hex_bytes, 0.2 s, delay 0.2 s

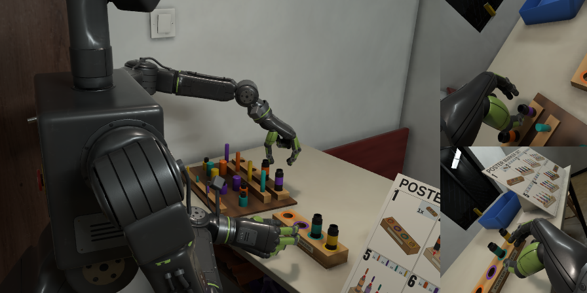R 159 556 939, 67 28 69, 72 -1 -70, 32, tips 15 23 124, 23 70 126, 6 71 125, -10 40 66, -21 39 60. L 185 519 1256, 1 100 0, -100 1 -2, 37, tips 15 -21 124, 24 -72 126, 6 -73 125, -10 -40 66, -22 -40 59. Base. Camera 1405, 1 36 93, 100 -2 0

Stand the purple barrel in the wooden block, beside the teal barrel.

7FF805800800800800A9D8008008008008008008008008008008008008008008008008028098057FA80A9EA800800800800800800800800800800800800800800800800800800
